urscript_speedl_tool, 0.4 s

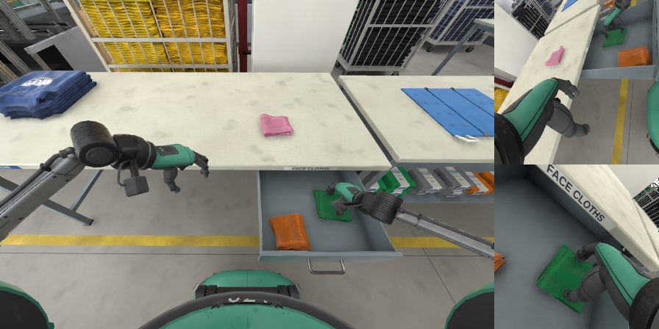R 330 585 271, 1 100 0, 1 0 100, 68, tips 15 5 124, 23 88 125, 6 87 125, -10 40 62, -22 39 57. L -155 384 244, 0 100 -1, -76 -1 -65, 67, tips 15 -6 124, 24 -88 125, 6 -88 125, -10 -40 66, -21 -39 60. Base. Head 0 45. Camera 1284, 0 79 61, 100 0 0

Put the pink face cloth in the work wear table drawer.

speedl(in_tool([0.000, 0.000, -0.003, 0.00, 0.00, 0.00]), a=5) # right
rq_move(78) # right
set_thumb([0.001, 0.003, 0.003]) # right
set_index([0.000, 0.000, 0.000]) # right
set_middle([0.000, -0.003, 0.001]) # right
set_ring([0.000, 0.000, 0.006]) # right
set_little([0.000, -0.001, 0.006]) # right
speedl(in_tool([0.000, 0.000, 0.000, 0.00, 0.00, 0.00]), a=5) # left
rq_move(77) # left
set_thumb([0.000, 0.000, 0.000]) # left
set_index([0.000, 0.000, 0.000]) # left
set_middle([0.000, 0.000, 0.000]) # left
set_ring([0.000, 0.000, 0.000]) # left
set_little([0.000, 0.000, 0.000]) # left
set_base([0.000, 0.000, 0.000])
set_head([0.00, 0.00])
